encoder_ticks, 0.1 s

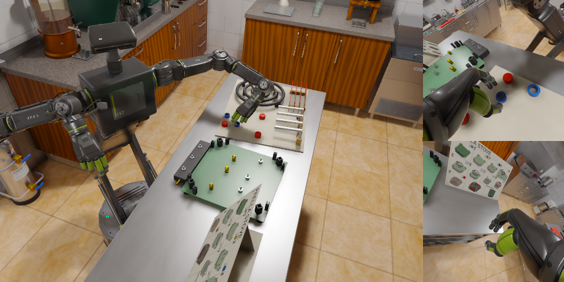R joints 131 67 -99 115 89 -84 48, 440 -287 1166, 0 0 -100, 100 0 0, 28, tips 16 25 124, 24 69 125, 7 69 125, -10 41 66, -22 39 60. L joints 100 84 -107 77 130 -96 -85, 331 474 953, -25 -3 -97, -11 99 0, 44, tips 15 -17 124, 24 -76 125, 6 -76 125, -10 -40 66, -22 -39 60. Torso joints 410. Base. Camera 1245 -494 1948, -57 49 -65, 63 77 3
3538,2814,918,3358,3060,1088,2593,28,16,25,124,24,69,125,7,69,125,-10,41,66,-22,39,60,3187,2999,829,2929,3527,952,1077,44,15,-17,124,24,-76,125,6,-76,125,-10,-40,66,-22,-39,60,410,0,0,2048

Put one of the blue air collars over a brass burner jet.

3538,2814,918,3357,3060,1088,2593,28,16,25,124,24,69,125,6,69,125,-10,41,66,-21,39,60,3160,3005,820,2937,3528,982,1055,44,15,-17,124,24,-76,125,6,-76,125,-10,-40,65,-21,-39,60,410,0,0,2048
